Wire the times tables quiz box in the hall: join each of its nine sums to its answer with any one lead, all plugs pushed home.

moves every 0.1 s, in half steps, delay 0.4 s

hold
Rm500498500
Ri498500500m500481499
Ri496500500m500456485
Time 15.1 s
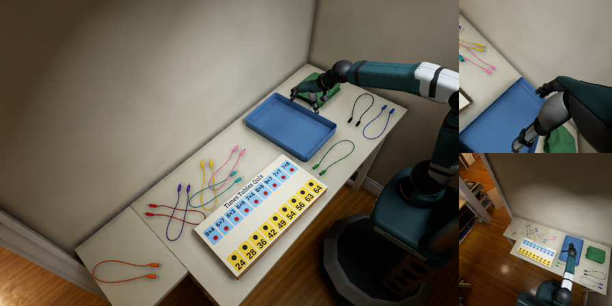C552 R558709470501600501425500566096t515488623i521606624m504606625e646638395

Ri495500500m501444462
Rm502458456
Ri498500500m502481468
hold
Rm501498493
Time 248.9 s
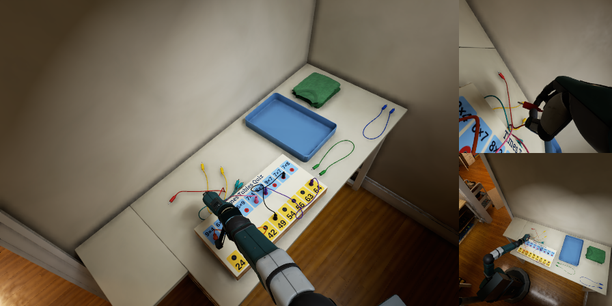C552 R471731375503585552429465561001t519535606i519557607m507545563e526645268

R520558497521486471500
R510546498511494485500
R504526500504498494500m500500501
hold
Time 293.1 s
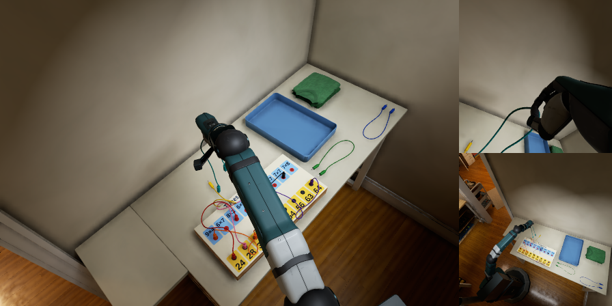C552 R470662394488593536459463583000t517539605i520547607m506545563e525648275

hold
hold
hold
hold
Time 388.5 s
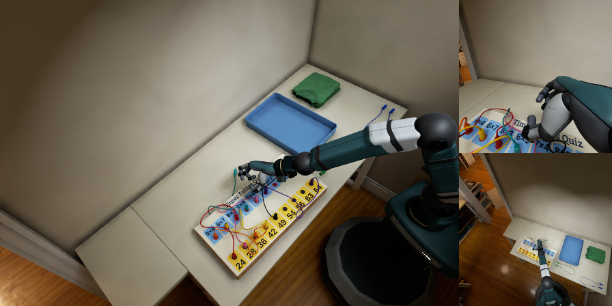C552 R495728392446577467434485573020t517523606i517571607m506544574e617646375

R472538581535472472500t500505500i500495500
R474542573533470472500
R477544565533468474500t500502500i500500501
R481544551531466473500t501503499i501497499m500500499
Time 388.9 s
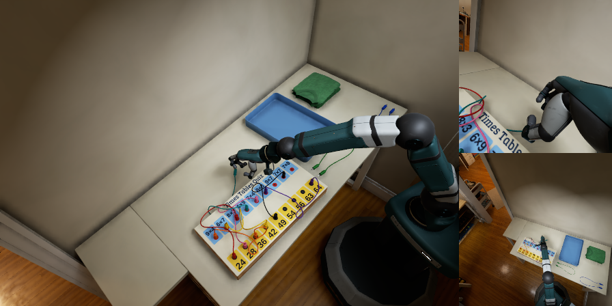C552 R490733410468594486419481556020t517523606i517571607m506544574e608652381

R488540537525466475500t501501500i500499500m500500501
R493534522519474483500t500501499i500495498m500500499
R496526510510484490500t500500501i500500501m500500501
R500512502504492496500t500502499i501497499m500500499
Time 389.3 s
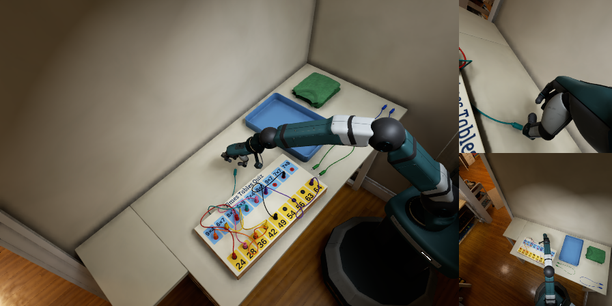C552 R485743426490599507406489531014t517527606i517568608m506543574e597664388

R500504500t500500501i500501501m500500501
R500500500
R500500500500500500500
R500502500t500499500
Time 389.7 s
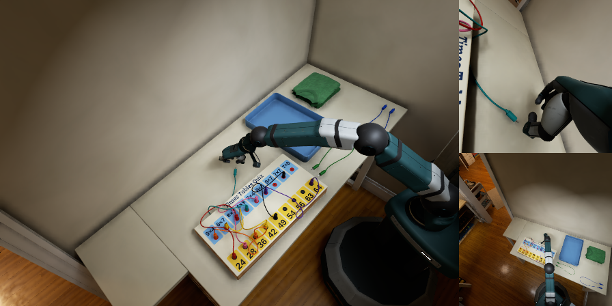C552 R484750432502598520401500511011t517528606i518565607m506543573e590672392

R500510498502498500500
R500524498504494500500
R502544496508488500500
R502562494512486501500
R502564494512486501500
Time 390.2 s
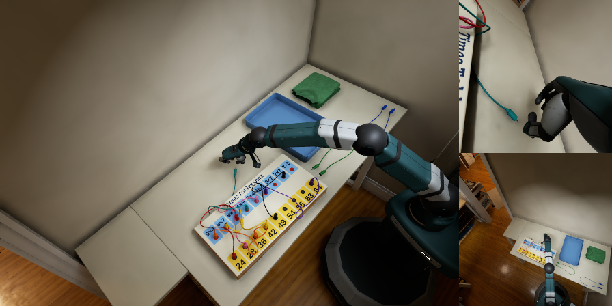C552 R484751432502598521400500510012t517528607i518566608m506543574e590672392

R502558496510488498500t500504500i500495500
R502540496t500504498i500496498m500500499
R502522498502498500500t500504500i500496500m500501500
R500508498508492502500t501504498i501495498m500500499
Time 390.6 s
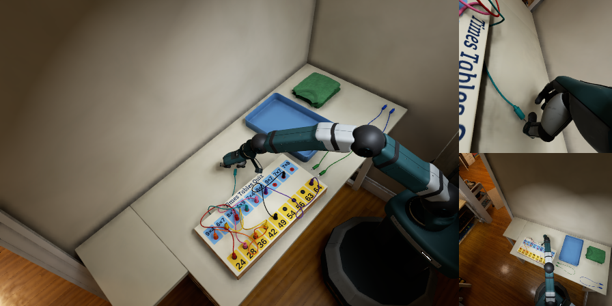C552 R484760432500596527400500502012t517528606i518566608m506543574e589674392

R500502498518482503500t500501501i500499501m500500501
R500498498528472505500t501502499i501496498m500500499
R500498498536468508500t501503499i501495498m500500497
R500502498532472508500t500503499i500496499
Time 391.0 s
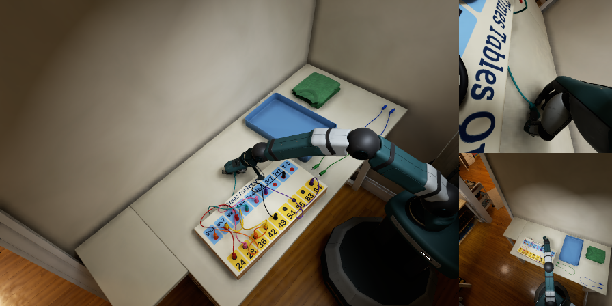C552 R484769431499595531400500497007t517531605i518563607m506543574e587677392

R500506500524480505500t500504499i500496499m500500497
R500510500514490503500t500509496i501492497m500500497
R500512500504496500500t502515492i503486492m500500497
Rt502516491m500500497
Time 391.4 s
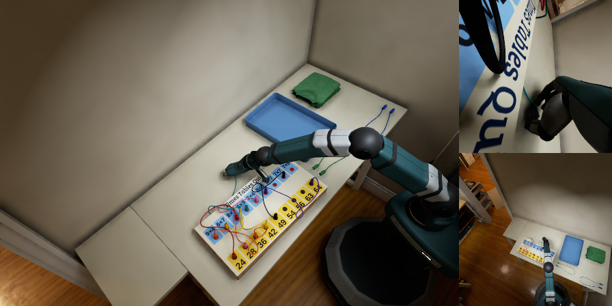C552 R484769431488587548403499478002t518534605i519559606m506543572e588675391

R500508500t502517491i503484491m500500497
R500500500m500500497
R500490500m500500497
R502474500t502517490m500501498
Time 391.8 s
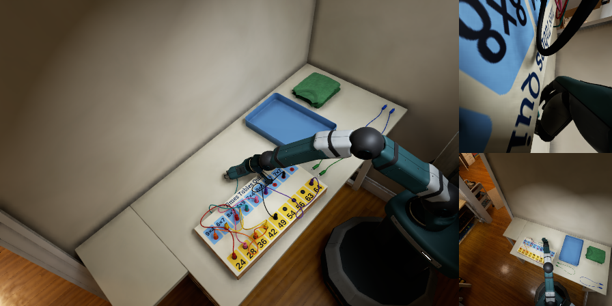C552 R483769432481581556405500468002t518534605i518559607m506543568e588675390

R502460500
R500464500
R500476500
R500486500m500501499
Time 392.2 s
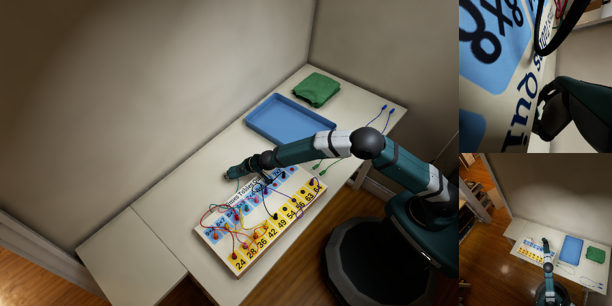C552 R483768432481581556405500468001t517535606i520558607m506543565e588674390

hold
hold
hold
R500488500
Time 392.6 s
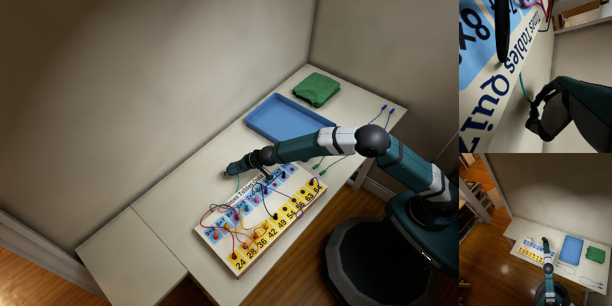C552 R483761432481581556405500468002t517535606i520558607m506544564e591671389

R500472500
R502442500496504502500
R504416496490510506500
R513406487479518511500
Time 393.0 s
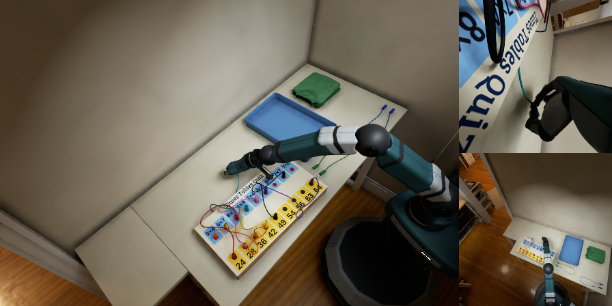C552 R484761432481581556405500468002t517535606i520558607m506545563e591670389

R521412475469526517500
R530430465463532520500t503518489
R534448462459534520500
R534458460457534522500
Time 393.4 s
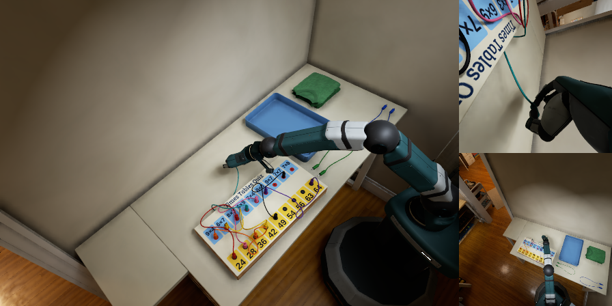C552 R484746431482583552404495474002t517535606i520558607m506545563e595665388

R534460458457532522500
R536460456455532522500
R536462456453532522500
R538466458453530522500
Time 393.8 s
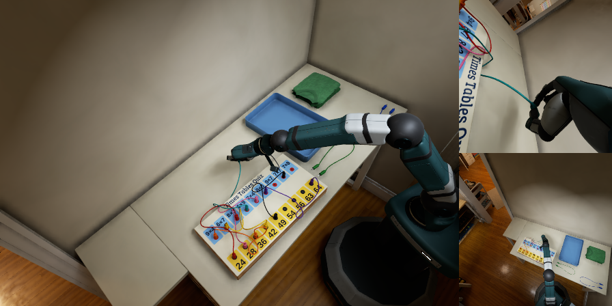C552 R491732422478592532403476501002t517535606i520558608m506545563e606655384

R540470458453530522500
R546478458453528522500
R554490461453528522500
R562502463451528522500
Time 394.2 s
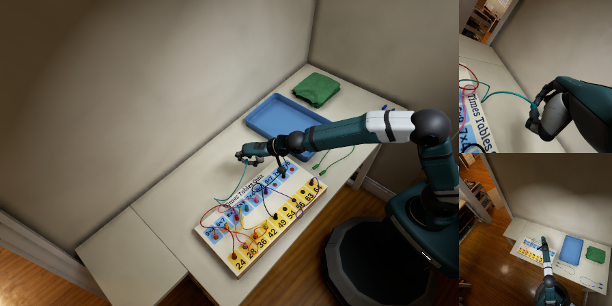C552 R498724412466594506412466534002t517535606i520558608m506545563e617647379

R566512463451526520500
R568516463453524520500
R568520461451524520500
R568530461453520520500
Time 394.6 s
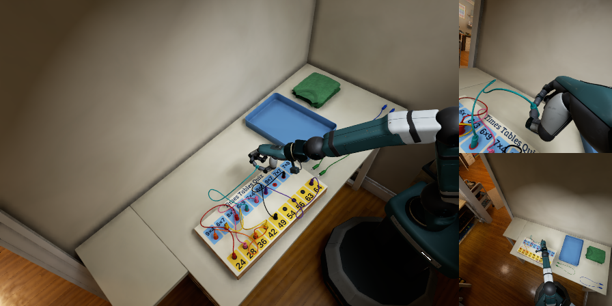C552 R508720402449584483429469564002t517535606i520558608m506545563e629641374

R566540463457518518500
R548552470469512511500
R529562479484504505500
R513562489492502502500
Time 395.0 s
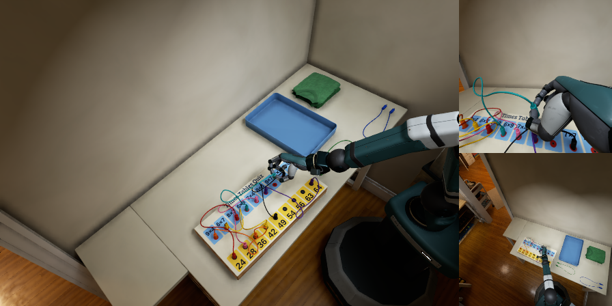C552 R523723393431565467447487584002t517535606i520558608m506545563e640638371

R504552494
R502538498t504518489
R500524500
R500512500
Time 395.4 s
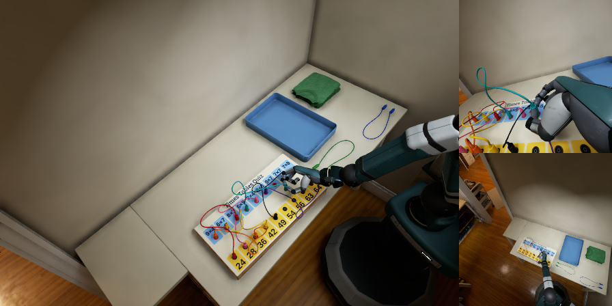C552 R532734388424552461454499589002t517535606i520558608m506545563e639639371

hold
hold
hold
hold
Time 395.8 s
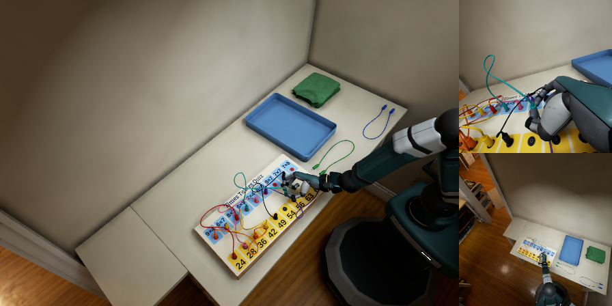C552 R532741387424552460454500589002t519535607i520558608m506545563e630641373

hold
hold
hold
hold
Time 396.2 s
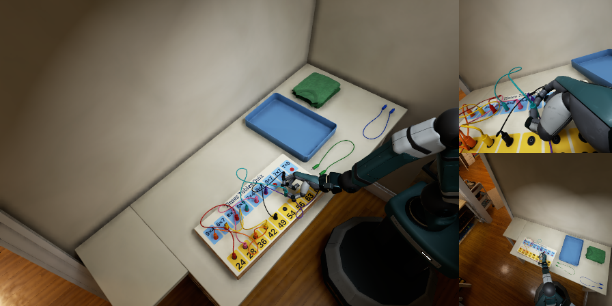C552 R532742387424552460454500589002t519535607i520558608m506545563e630641373

hold
hold
R498506492502498500500
R499514482504494500500
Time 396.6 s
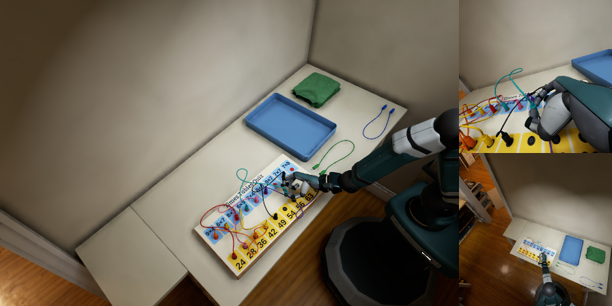C552 R532742387424552460454500589002t519535607i520558608m506545563e630641373

R498524468506490500500
R494530460508488500500
R496528468506490500500
R499520482t501518488i502483489
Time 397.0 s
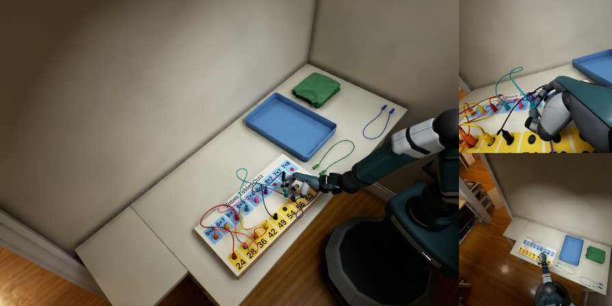C552 R532743386425552460453499588002t519535607i520558608m506545563e629641373

R500514492500498500500
R498512496
R498510500
R500506500
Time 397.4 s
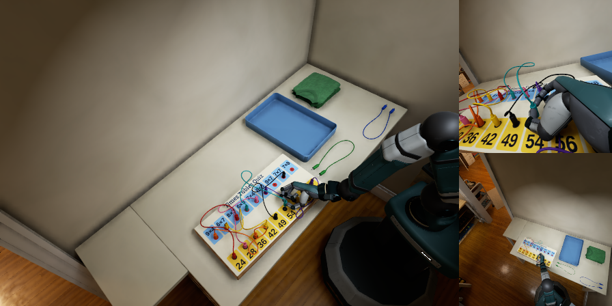C552 R531748380428554457446495584002t519535607i520558608m506545563e623643373

hold
hold
hold
hold
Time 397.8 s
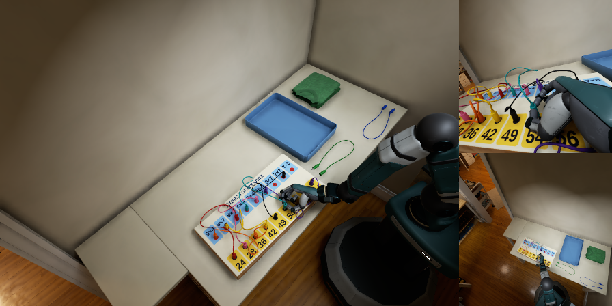C552 R531750379428554457446495584002t518535606i520558608m506545563e620645373

hold
R500504500
R500506500
R500512500
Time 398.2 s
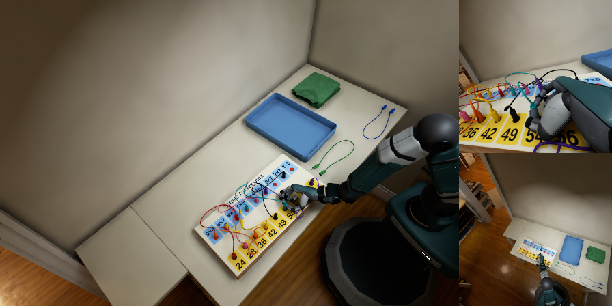C552 R531751379428554456446496584002t518535606i520558608m506545563e619645373

R502516500
R502518500
R502522498
R500524498
R500524498
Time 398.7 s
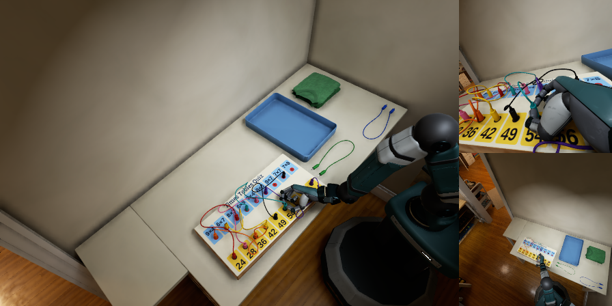C552 R531752379428554456446496584002t518535606i520558608m506545563e618645373

R500516500
R502516500
hold
hold
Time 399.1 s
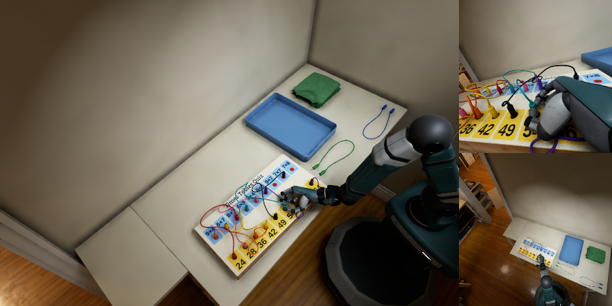C552 R532754379428554457446495584002t520535606i520558608m506545563e615647374

R500514498
hold
Rt499518490
R500506500t498511494i501489493m500499502
R500500500t497499500i499501498m500498507
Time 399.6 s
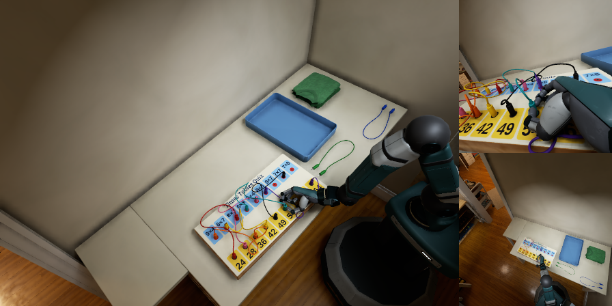C552 R532755379427553457446495584002t521535606i520558608m506545563e614648374

R500498500t496490501i498511500m500500508
R502496500t496488501i498513500m500499509
R506490504500502500500i498512501m500500505
R512482509t499495500i499505500m500500503
R515472511500504500500i500501500m500500501
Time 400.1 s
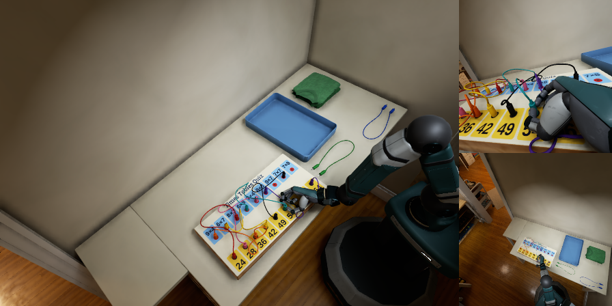C552 R532755379428554457446496584002t520535606i519559607m506544567e615647374

R512478507
R504492502i500499500
hold
hold
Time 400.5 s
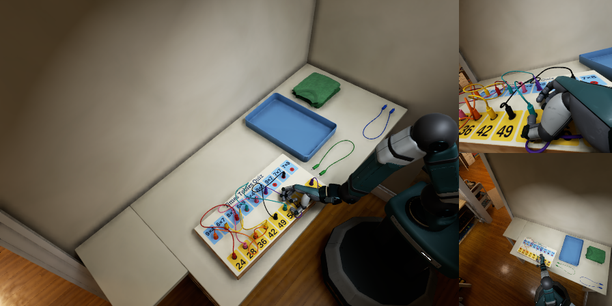C552 R533752380428554457447496585019t517523607i517571607m506544574e618646373

hold
R498492504502500496500
R494478508504498490500t501504500i501496500
R487458511507496482500t501505499i501496499m500500499
R479442513509494476500t500504500i500497500m500500501
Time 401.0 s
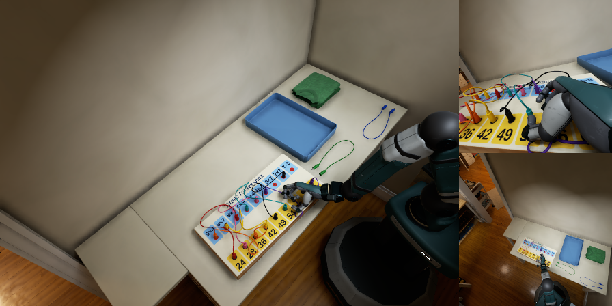C552 R534750381427554458448496585019t517523607i517570607m506543574e622644373

R472426507511492477500t500504498i500496498m500500499
R464416498511490481500t500501500i500499501m500500501
R460414492509488484500t500502499i500496499m500500499
R462422490507490486500t500498501i500501501m500500501
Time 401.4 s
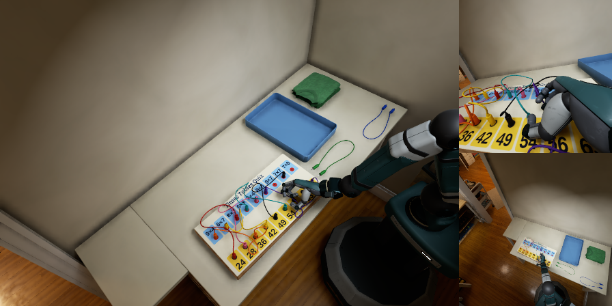C552 R533745382432561459446497584015t517526606i518568607m506543574e629641372

R472442491506492490500t500499501
R482464493504494494500
R490482496
hold
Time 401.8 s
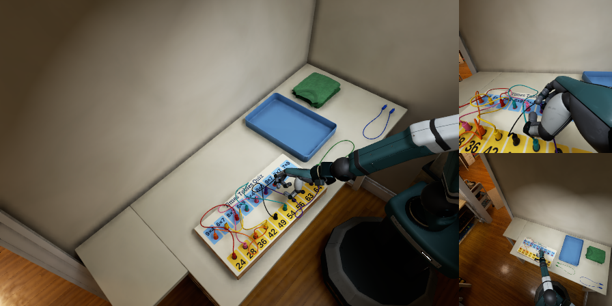C552 R526729382445573459440499580011t517529606i518565607m506543574e642638369

R500500500
hold
B500500499
B497500493
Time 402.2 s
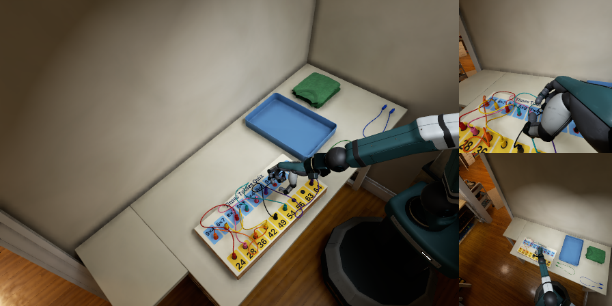C552 R522720381451577459437500577012t517528607i518566607m506543574e644638369

B491500481
R502500502 B484500467
B478501455
R500500502 B473501445
B470502437
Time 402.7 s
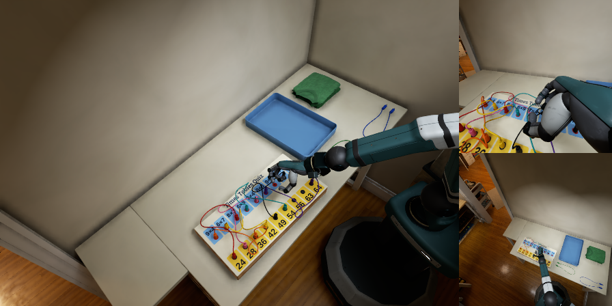C552 R523720383450577460438500578012t517528607i518566607m506543574e644638369

B467502430
R502500500 B465502427
B463503426
B464503426
